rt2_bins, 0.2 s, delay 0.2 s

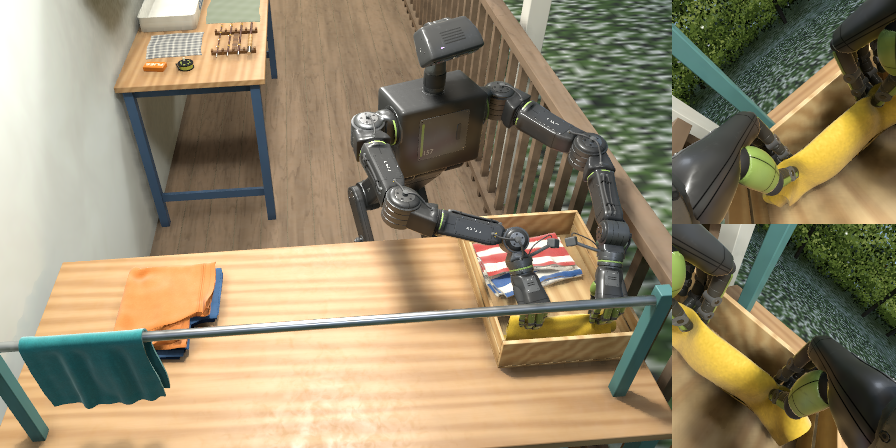R 663 -19 890, 17 5 -98, 98 -13 16, 3, tips 18 30 124, 22 50 125, 4 48 126, -12 47 122, -27 49 109. L 708 123 890, 11 -15 -98, -87 47 -17, 5, tips 16 -29 125, 18 -49 125, 3 -47 126, -13 -47 121, -28 -49 109. Base. Camera 1416 -824 2119, -70 26 -66, 36 93 -3

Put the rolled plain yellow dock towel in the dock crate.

0 130 128 122 127 125 128 255 128 128 128 128 128 128 128 128 128 128 128 128 128 128 128 130 127 122 126 124 128 255 128 128 128 128 128 128 128 128 128 128 128 128 128 128 128 128 128 128
